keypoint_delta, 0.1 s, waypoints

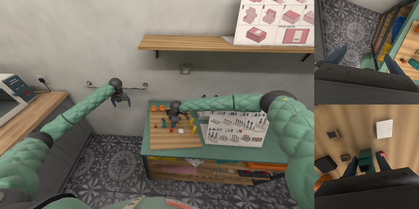R 138 765 551, 1 100 0, 7 0 -100, 53. L -284 631 630, 0 100 0, 100 0 0, 110. Base. Camera 1637, 0 70 71, 100 0 0

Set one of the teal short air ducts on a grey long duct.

R500499500501501475499501525 L500500500500501500500501501 B500500500
